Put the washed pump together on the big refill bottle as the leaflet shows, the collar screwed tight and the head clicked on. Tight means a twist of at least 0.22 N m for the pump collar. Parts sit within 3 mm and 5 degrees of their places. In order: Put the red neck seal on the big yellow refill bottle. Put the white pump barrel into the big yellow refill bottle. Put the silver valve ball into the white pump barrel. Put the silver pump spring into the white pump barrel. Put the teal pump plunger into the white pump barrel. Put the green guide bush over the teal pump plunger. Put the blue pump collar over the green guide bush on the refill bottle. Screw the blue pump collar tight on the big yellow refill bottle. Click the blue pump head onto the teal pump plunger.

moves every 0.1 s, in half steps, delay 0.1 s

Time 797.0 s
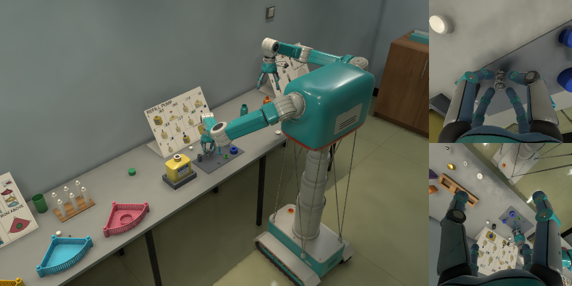C537 R565747708500600501422501438126t500427623i572500623m500572623r428500623e617723747 L483840683500600500551500586034t500523623i524500624m500476623r477500623e502765616

L502460499
L502450499
L500444496
L501434487
L500426474e487470466
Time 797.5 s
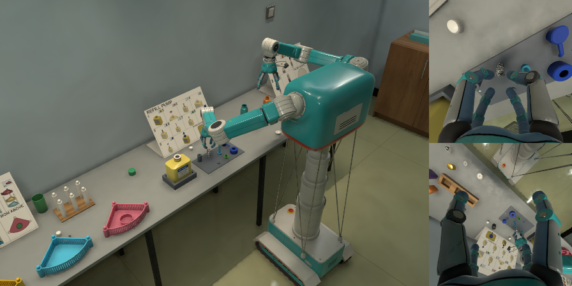C537 R565747708501600501422501438126t500427623i572500623m500572623r428500623e617723747 L483825681500600500551500586034t500523623i524500624m500476623r477500623e499758612

L499426452e489466450
L498428435e491458434
L496432425
L495438419
L494442417
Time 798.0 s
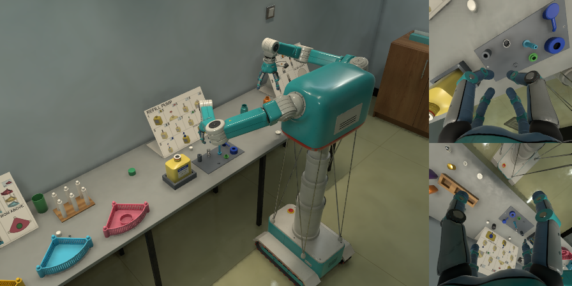C537 R565747708501600501422501438126t500427623i572500623m500572623r428500623e617723747 L481807662499600500551500586034t500523623i524500624m500476623r477500623e497746594

L494446417
L496448417
L495448419
L495456434
L496468451
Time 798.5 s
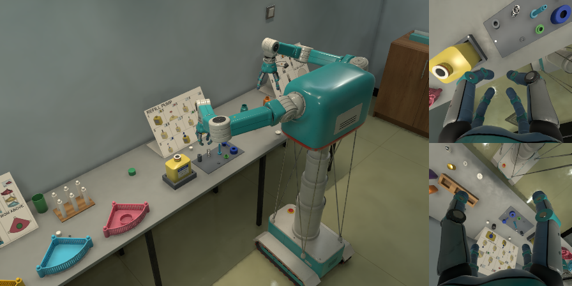C537 R565747708500600501422501438126t500427623i572500623m500572623r428500623e617723747 L480796643500600500551500586034t500523623i524500624m500476623r477500623e502727575

L498482475
L500492491
hold
hold
hold
B499500497
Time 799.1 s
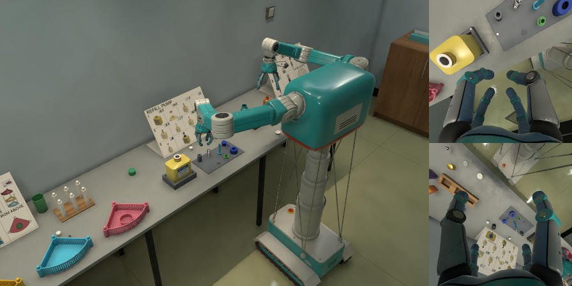C537 R565747708500600501422501438126t500427623i572500623m500572623r428500623e617723747 L479794640500600500551500586034t500523623i524500624m500476623r477500623e503723573

B498500491
B497500483
B495500476
R504498498 L502498499 B494499469
B493498464
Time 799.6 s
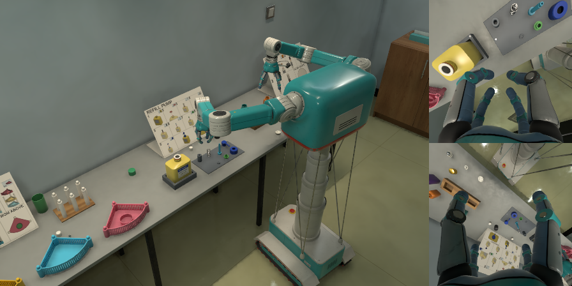C537 R571747710500600501417501444126t500427623i572500623m500572623r428500623e624723746 L480794649500600500558500582034t500523623i524500624m500476623r477500623e499723579

L501498502 B491497458
B490496450
L500496500 B489495443
B488494436
L501498502 B486493426
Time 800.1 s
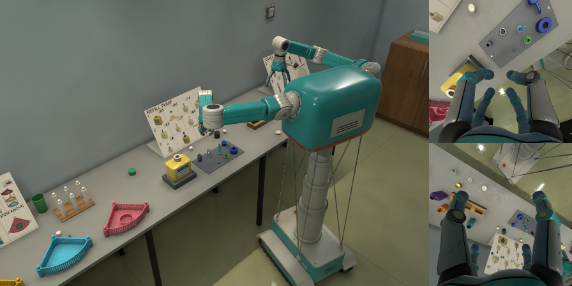C537 R584747714501600500409501459126t500427623i572500623m500572623r428500623e641723741 L484794668500600500570500571034t500523623i524500624m500476623r477500623e491724596

B486492419
R502496499 B486490411
L501496502 B485489406
L500496500500502500500 B485488398
R501496497 L500496500 B486486393
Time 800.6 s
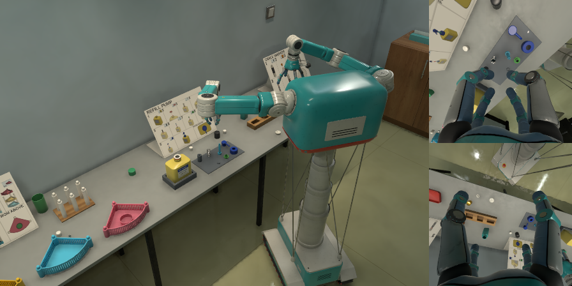C537 R601747715501600500402501479126t500427623i572500623m500572623r428500623e665723727 L494794693500600500584500554034t500523623i524500624m500476623r477500623e485724622

R502498499500502500500 L501498502 B486485390
B485484388
B484482388
B484480389
B484478388
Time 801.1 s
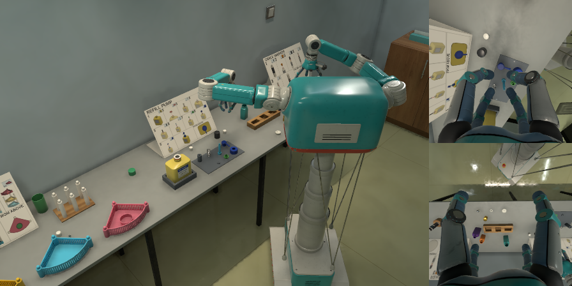C537 R628747712501600500401501514126t500427623i572500623m500572623r428500623e690723705 L519794727500600500597500522034t500523623i524500624m500476623r477500623e486724660

B484476388
B484474389
B484472390
B484469395
B484467397
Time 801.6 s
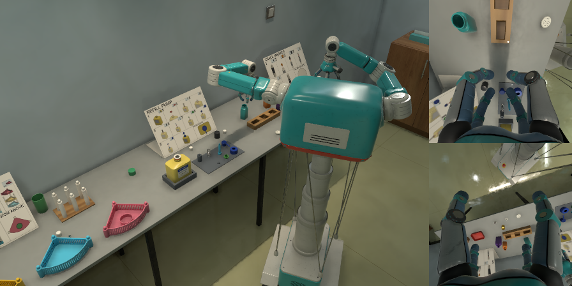C537 R648747705501600500408501540126t500427623i572500623m500572623r428500623e707723679 L547794748500600500600500495034t500523623i524500624m500476623r477500623e499724696

B484465400
B484463404
L499496498 B485461407
B486459412
B486458417
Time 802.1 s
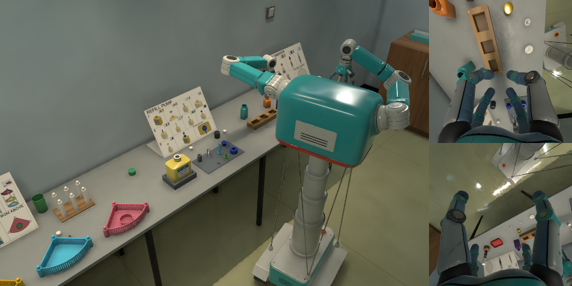C537 R664747694501600500421501561126t500427623i572500623m500572623r428500623e715723654 L577794761500600500596500471034t500523623i524500624m500476623r477500623e517724722

B487456422
R499496498 L499498498 B488454429
B488452439
L497498499 B489451446
B491450449
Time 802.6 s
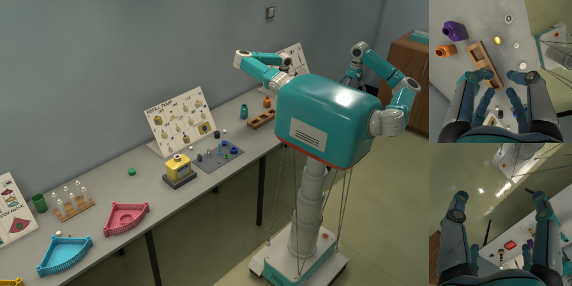C537 R673747686501600499432501573126t500427623i572500623m500572623r428500623e717723637 L598794766500600500590500456034t500523623i524500624m500476623r477500623e533724737

R499496498500498500500 B493448460
B494447474
R496498502 L496498500500498500500
B495447480
L498496496 B490446485
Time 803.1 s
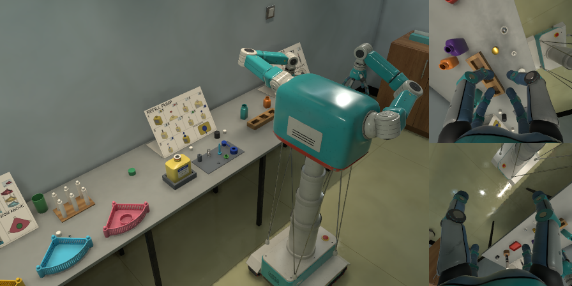C537 R674747682500600499435501576126t500427623i572500623m500572623r428500623e716723632 L602794765500600500588500453034t500523623i524500624m500476623r477500623e537724739

B484447481
B479448478
B473449477
B466449477
B461450477
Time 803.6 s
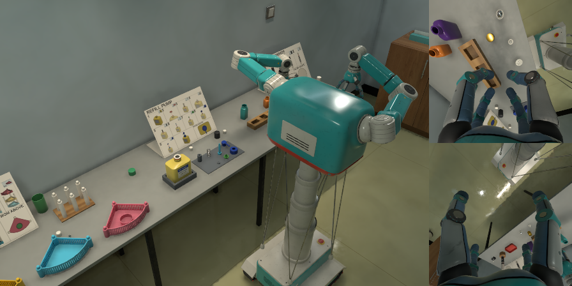C537 R663747673500600499434501575126t500427623i572500623m500572623r428500623e704723623 L591794756500600500588500453034t500523623i524500624m500476623r477500623e525724729

B455451476
R497496497 B449452476
B445453476
R497496497 B441455476
B438456476
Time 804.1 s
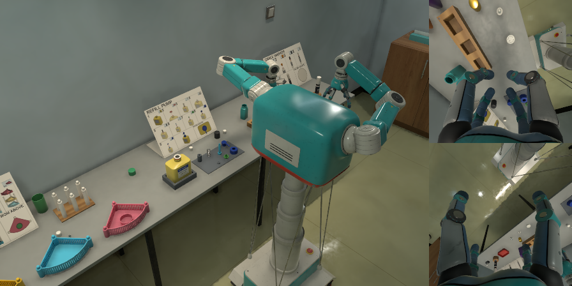C537 R638747651500600499434501575126t500427623i572500623m500572623r428500623e682723604 L565794734500600500588500453034t500523623i524500624m500476623r477500623e502724710

B435457476
B433458476
B431460475
B430461475
B430462475
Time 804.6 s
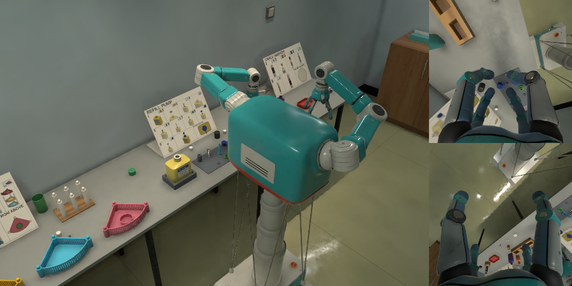C537 R611747628501600499434501575126t500427623i572500623m500572623r428500623e653723579 L539794711500600500588500453034t500523623i524500624m500476623r477500623e474724685

L500496500 B431464475
B432465475
B435466475
B438468475
B440469474
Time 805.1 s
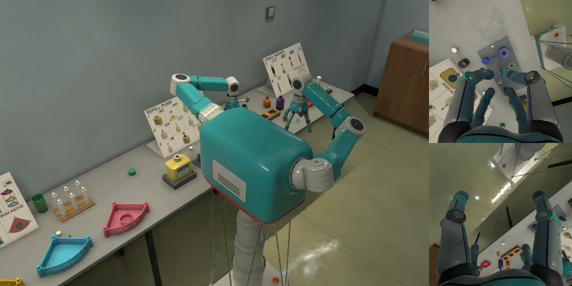C537 R583747604501600499434501575126t500427623i572500623m500572623r428500623e625723554 L511794686500600500588500453034t500523623i524500624m500476623r477500623e445724660

B444470474
L498496501 B449471474
R501498502 B454472474
B459473474
B465473474
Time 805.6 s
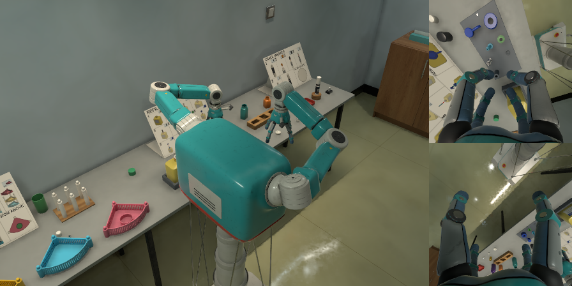C537 R562747585501600499434501575126t500427623i572500623m500572623r428500623e604723536 L490794668500600500588500453034t500523623i524500624m500476623r477500623e424724642

B471474474
B478474474
B485474474
B491474474
B498474475
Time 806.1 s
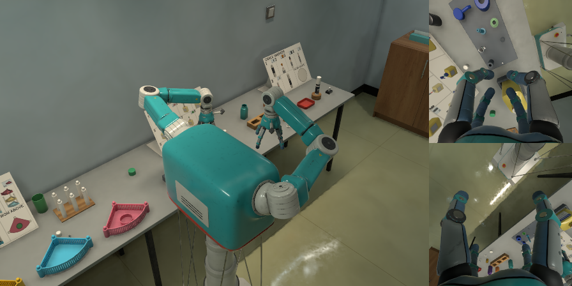C537 R554747577501600499436501576126t500427623i572500623m500572623r428500623e595723528 L484794661500600500587500451034t500523623i524500624m500476623r477500623e417724635

B502474484
L504498500 B504474507
L496498500 B506474523
R491494500 L492496497 B507474537
L495496498 B508475551
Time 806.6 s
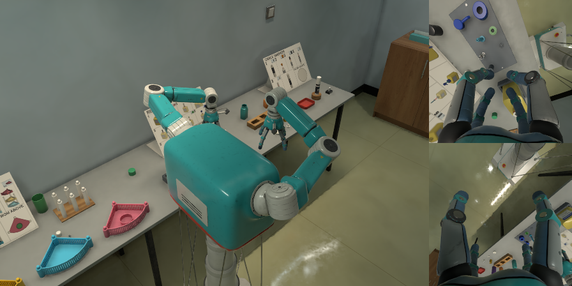C537 R556747579500600499435501576126t500427623i572500623m500572623r428500623e597723528 L484794662500600500588500452034t500523623i524500624m500476623r477500623e418723636

B510476556
B512477564
L500498500 B513478578
B513480588
R495496498 B513483591
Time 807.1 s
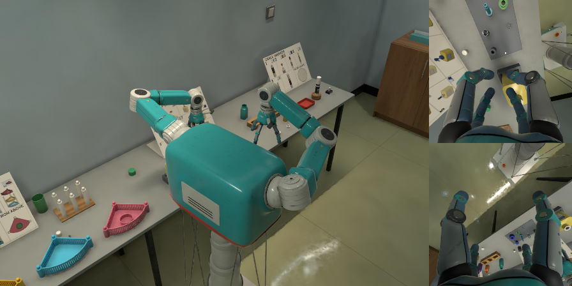C537 R546747591501600500421501561126t500427623i572500623m500572623r428500623e597723548 L459794658500600500596500471034t500523623i524500624m500476623r477500623e402723621

L498496501 B514485592
B515488596
R501498502 B516490604
L497498497 B516492606
B516496602
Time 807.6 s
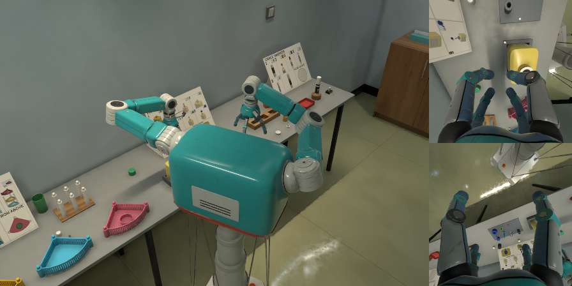C537 R530747604501600500408501539126t500427623i572500623m500572623r428500623e589723578 L428794646500600500600500497034t500523623i524500624m500476623r477500623e382723593

B516499599
R498498501 B516502596
B516505591
B516508582
L501498502 B517511572
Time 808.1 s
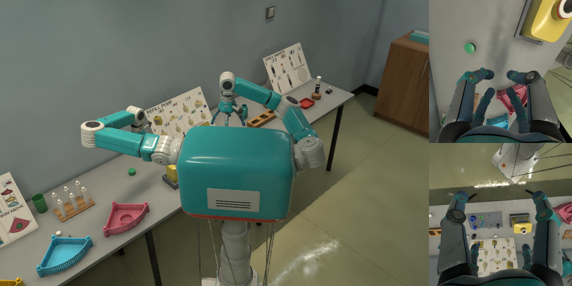C537 R504747613501600500400501504126t500427623i572500623m500572623r428500623e569723610 L394794617500600500595500532034t500523623i524500624m500476623r477500623e369722551

B517513563
B516515552
B514517544
R502496499 L500496500 B513519539
B512521534
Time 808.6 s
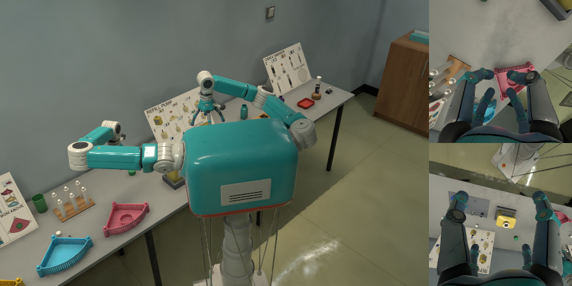C537 R482747616501600500403501477126t500427623i572500623m500572623r428500623e546723630 L376794590500600500583500556034t500523623i524500624m500476623r477500623e369723520

B510523528
B508524521
L500496500 B506526513
B504527507
B502528500
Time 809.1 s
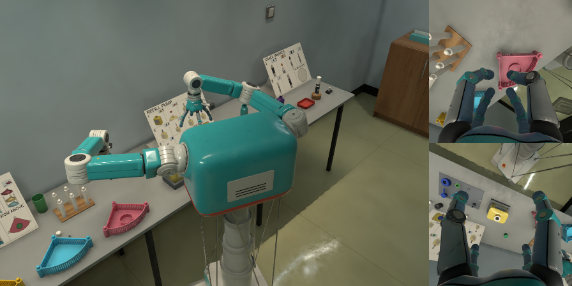C537 R471747617501600500407501464126t500427623i572500623m500572623r428500623e532723639 L369794577500600500574500567034t500523623i524500624m500476623r477500623e373723506

L502496499 B500528499
hold
hold
R502498499
hold
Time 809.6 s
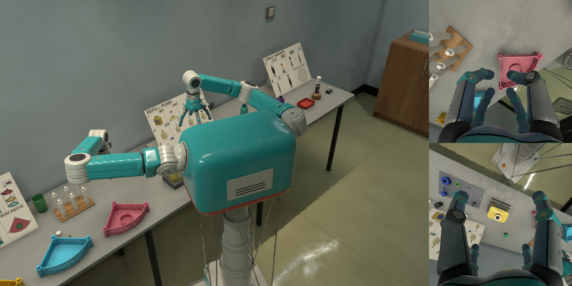C537 R471747618501600500407501464126t500427623i572500623m500572623r428500623e532723640 L369794578500600500574500567034t500523623i524500624m500476623r477500623e372723507

hold
hold
hold
hold
hold
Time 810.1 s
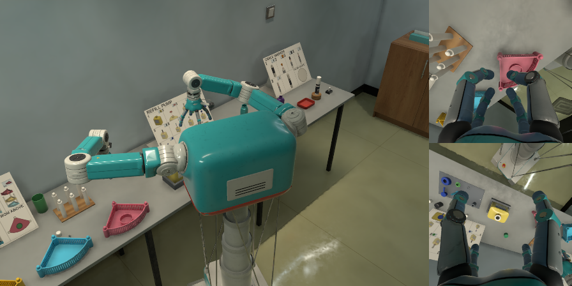C537 R471747618501600500407501464126t500427623i572500623m500572623r428500623e532723640 L369794578500600500574500567034t500523623i524500624m500476623r477500623e372723507

hold
R527504512e531492521 L483506481 B500500500
R557510525e567486543 L462514464
R580514537e591476548 L445520454e505484487
R590514535e607466545 L437524431e510464478
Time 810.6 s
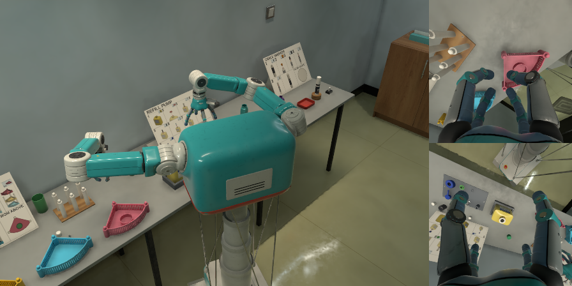C537 R482749625501600500407501464126t500427623i572500623m500572623r428500623e545720648 L361797573500600499575500567034t500523623i524500624m500476623r477500623e373720505

R593516534e614462537 L433528420e511462480
R595518542500500500500e619460527 L428530431
R595518548e616472517 L430534439501500502500
R594516544498500501500e611492508 L431536436
R582514532 L434538435
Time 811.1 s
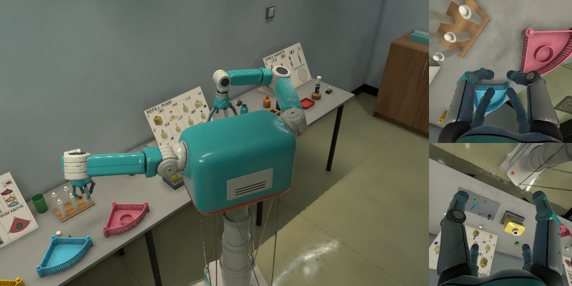C537 R511755636500600500407500464126t500427623i572500623m500572623r428500623e577712654 L340809551500600500574500567034t500523623i524500624m500476623r477500623e375716500

R565510524 L439546439
R535504515 L444558446
L451562454
L465556465
L481542478
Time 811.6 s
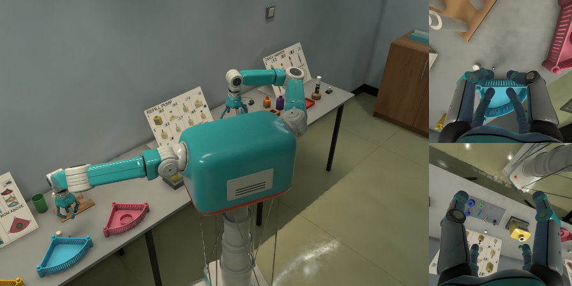C537 R517757638500600500407500464126t500427623i572500623m500572623r428500623e587713654 L328823539501600500574499567034t500523623i524500624m500476623r477500623e374730499

L493520490
hold
hold
hold
hold
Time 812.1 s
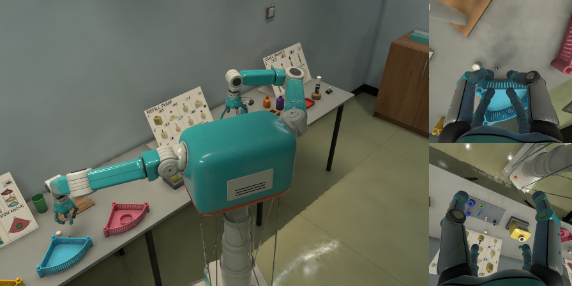C537 R517757638500600500407500464126t500427623i572500623m500572623r428500623e587713654 L327826538500600500574500567034t500523623i524500624m500476623r477500623e374733499

hold
L499496498
R501494497 L497496499
hold
hold
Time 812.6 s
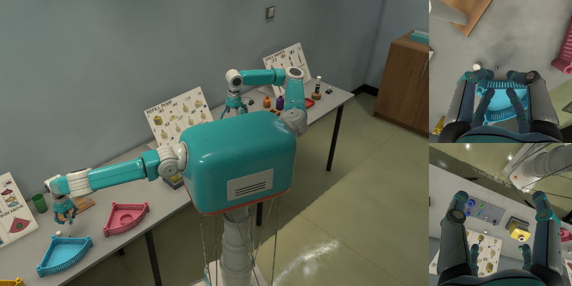C537 R517757638500600500407500464126t500427623i572500623m500572623r428500623e587713654 L327826538500600500574500567034t500523623i524500624m500476623r477500623e374733499

R500496500
hold
L500504500493506503500i499500500
L496518502480514504500
L495528502472518506500t500499500m500501500r501500500
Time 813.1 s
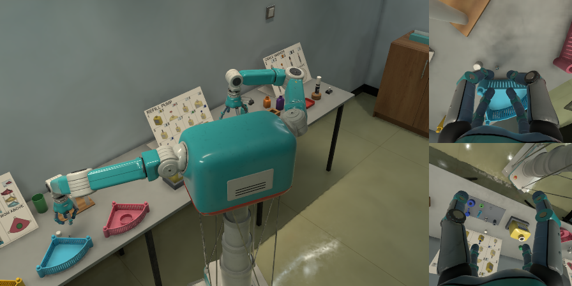C537 R517756638500600500407500464126t500427623i572500623m500572623r428500623e586713654 L326829538498600490579508561034t500523623i523500624m500476623r477500623e374736502

L493532503470520507500
L494532501476516506500t500497499i496500499m500503499r504500499
L495536493t500499500i499500500m500501500r501500500
L497538488t500498499i496500499m500503499r503500499
L497540488t500497499i495500498m500505498r505500498
